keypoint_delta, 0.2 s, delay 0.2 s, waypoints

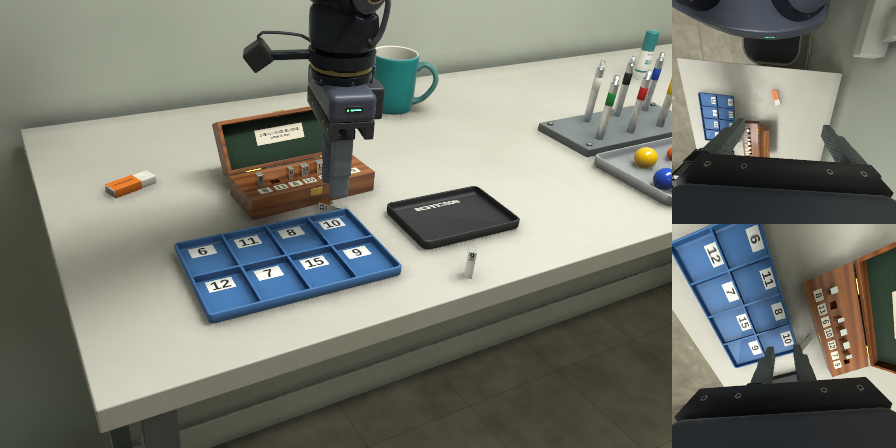R 17 348 658, 0 100 0, -24 0 97, 26. L -276 110 752, 0 100 0, -46 0 89, 110. Camera 416, 3 53 85, 100 -5 0

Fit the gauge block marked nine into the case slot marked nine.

R594501446487499500513499502 L500500500
